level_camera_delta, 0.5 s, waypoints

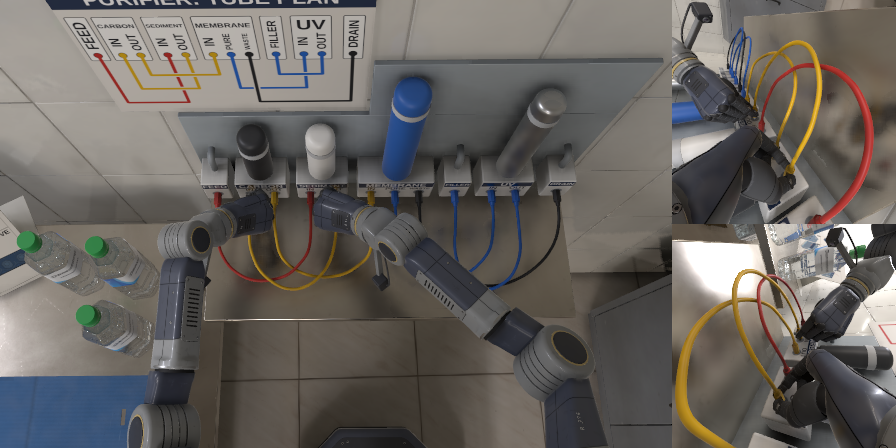R -5 1110 420, 1 75 66, -100 0 1, 1, tips 14 34 125, 16 56 126, 7 45 62, -10 43 56, -22 42 51. L -171 1110 418, -16 70 69, -98 -22 -1, 1, tips 16 -35 124, 16 -57 126, 7 -45 62, -10 -43 56, -22 -41 51. Base. Camera 1212, 0 95 32, 100 0 0

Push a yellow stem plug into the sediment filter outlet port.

R503500520500500500499t506536482i508466480m500500500r500500500l500500500 L497498520501499501499t505464482i507535480m500500500r500500500l500500500 B500500500
